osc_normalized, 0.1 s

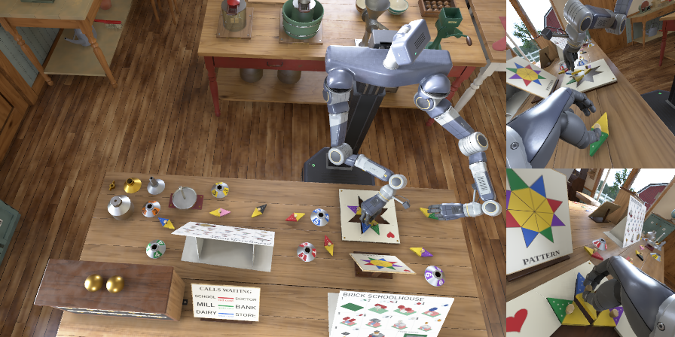R 575 -19 69, 28 -1 -96, 47 -87 14, 7, tips 15 35 124, 23 57 125, 6 57 125, -10 43 56, -22 42 51. L 491 308 63, -29 -23 -93, -17 97 -19, 32, tips 15 -23 124, 24 -70 125, 6 -71 125, -10 -41 66, -21 -40 60. Base. Camera 1218 -501 1664, -49 -4 -87, -7 100 -1

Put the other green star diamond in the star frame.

[0.000, 0.000, -0.042, -0.001, 0.001, -0.028, 1.00, 0.000, 0.000, 0.000, 0.000, 0.000, 0.000, 0.000, 0.000, 0.000, 0.000, 0.000, 0.000, 0.000, 0.000, 0.000, -0.006, 0.001, -0.062, 0.000, 0.000, 0.000, 0.45, -0.001, -0.024, 0.000, 0.000, 0.031, 0.000, 0.000, 0.025, 0.000, 0.000, 0.000, 0.000, 0.000, 0.000, 0.000, 0.000, 0.000, 0.000]
